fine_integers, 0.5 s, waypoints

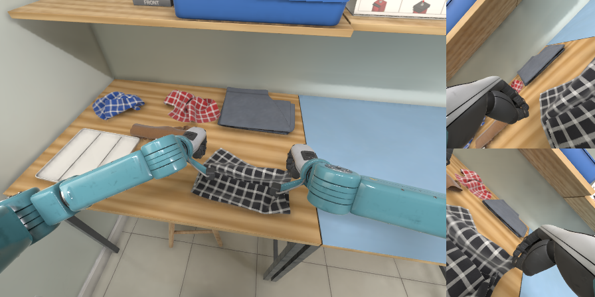R 502 -127 876, 25 0 -97, 97 0 25, 0, tips 16 41 122, 22 56 125, 4 55 124. L 523 136 875, 25 0 -97, -97 5 -25, 0, tips 15 -42 124, 21 -52 125, 4 -50 125. Base. Head 9 49. Camera 156 12 1332, 65 10 -75, 15 -99 0
50210,-12716,87563,20897,20846,2655,0,1611,4137,12222,2189,5580,12463,449,5501,12379,52255,13591,87542,-20274,21392,-2523,0,1460,-4215,12395,2120,-5201,12549,397,-4973,12498,0,0,0,1513,8513

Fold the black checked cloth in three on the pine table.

50231,-12748,87577,20899,20849,2645,0,1707,5420,11715,2061,4497,12033,458,5232,12260,53818,12818,87041,-19416,22661,-2198,3534,1473,-2134,12480,2144,-7250,12558,395,-7095,12562,-4,-10,-2,1516,8513
